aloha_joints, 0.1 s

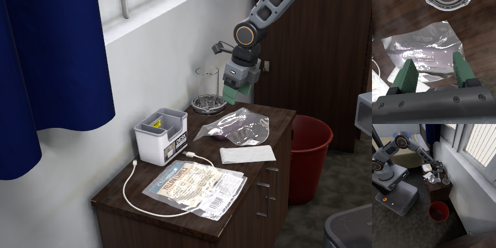R joints -39 53 88 0 25 7, 489 352 553, 18 15 -97, 55 -84 -2, 62. Torso joints 251. Camera -606 828 1106, 84 -25 -47, -32 -95 -6
[-0.687, 0.923, 1.539, -0.005, 0.442, 0.116, 0.66, 0.251]

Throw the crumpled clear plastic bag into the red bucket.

[-0.753, 0.918, 1.568, -0.026, 0.533, 0.296, 0.58, 0.251]
